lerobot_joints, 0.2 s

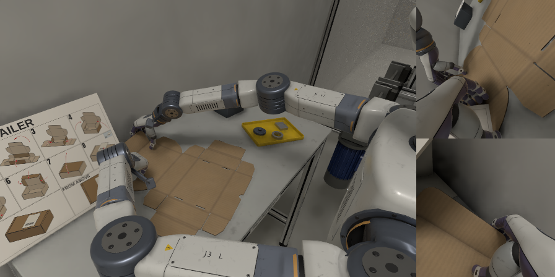R joints 85 12 -111 39 83 -36 33, 801 -138 28, 5 1 -100, 99 10 6, 49, tips 15 16 124, 21 85 125, 4 75 125, -12 75 122, -28 79 110. L joints 77 21 -90 61 100 -41 -58, 698 30 22, 34 2 -94, -12 99 -2, 59, tips 15 -9 125, 21 -83 126, 4 -84 125, -13 -85 121, -27 -87 110. Torso joints 690. Base. Camera 171 491 675, 41 -71 -57, -84 -54 7
{"right_j1.pos": 85.3, "right_j2.pos": 12.4, "right_j3.pos": -110.5, "right_j4.pos": 39.3, "right_j5.pos": 82.7, "right_j6.pos": -36.4, "right_j7.pos": 32.8, "right_grip.pos": 52, "right_thumb_x.pos": 15.3, "right_thumb_y.pos": 15.9, "right_thumb_z.pos": 124.5, "right_index_x.pos": 21.3, "right_index_y.pos": 85.3, "right_index_z.pos": 125.3, "right_middle_x.pos": 4.2, "right_middle_y.pos": 75.4, "right_middle_z.pos": 125.3, "right_ring_x.pos": -12.1, "right_ring_y.pos": 75.3, "right_ring_z.pos": 121.5, "right_little_x.pos": -27.7, "right_little_y.pos": 79.5, "right_little_z.pos": 109.6, "left_j1.pos": 76.7, "left_j2.pos": 20.5, "left_j3.pos": -89.8, "left_j4.pos": 61.3, "left_j5.pos": 99.6, "left_j6.pos": -40.8, "left_j7.pos": -57.5, "left_grip.pos": 62, "left_thumb_x.pos": 15.1, "left_thumb_y.pos": -9.0, "left_thumb_z.pos": 124.6, "left_index_x.pos": 20.8, "left_index_y.pos": -82.5, "left_index_z.pos": 125.6, "left_middle_x.pos": 4.0, "left_middle_y.pos": -84.1, "left_middle_z.pos": 125.0, "left_ring_x.pos": -13.0, "left_ring_y.pos": -84.5, "left_ring_z.pos": 121.1, "left_little_x.pos": -26.9, "left_little_y.pos": -87.3, "left_little_z.pos": 109.6, "t1.pos": 690.4, "forward.pos": 0.0, "left.pos": 0.0, "turn_left.pos": 0.0}

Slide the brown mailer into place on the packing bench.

{"right_j1.pos": 85.2, "right_j2.pos": 12.4, "right_j3.pos": -110.2, "right_j4.pos": 39.2, "right_j5.pos": 83.2, "right_j6.pos": -36.9, "right_j7.pos": 32.2, "right_grip.pos": 45, "right_thumb_x.pos": 15.3, "right_thumb_y.pos": 19.9, "right_thumb_z.pos": 124.5, "right_index_x.pos": 21.3, "right_index_y.pos": 85.4, "right_index_z.pos": 125.4, "right_middle_x.pos": 4.1, "right_middle_y.pos": 70.4, "right_middle_z.pos": 125.3, "right_ring_x.pos": -12.1, "right_ring_y.pos": 70.3, "right_ring_z.pos": 121.5, "right_little_x.pos": -27.7, "right_little_y.pos": 77.2, "right_little_z.pos": 109.6, "left_j1.pos": 76.5, "left_j2.pos": 20.2, "left_j3.pos": -90.2, "left_j4.pos": 60.4, "left_j5.pos": 99.3, "left_j6.pos": -41.3, "left_j7.pos": -57.8, "left_grip.pos": 57, "left_thumb_x.pos": 14.9, "left_thumb_y.pos": -9.1, "left_thumb_z.pos": 124.6, "left_index_x.pos": 21.8, "left_index_y.pos": -75.5, "left_index_z.pos": 124.6, "left_middle_x.pos": 3.9, "left_middle_y.pos": -83.9, "left_middle_z.pos": 125.0, "left_ring_x.pos": -13.0, "left_ring_y.pos": -84.7, "left_ring_z.pos": 121.1, "left_little_x.pos": -27.5, "left_little_y.pos": -88.8, "left_little_z.pos": 109.0, "t1.pos": 690.0, "forward.pos": 0.0, "left.pos": -0.1, "turn_left.pos": 0.0}
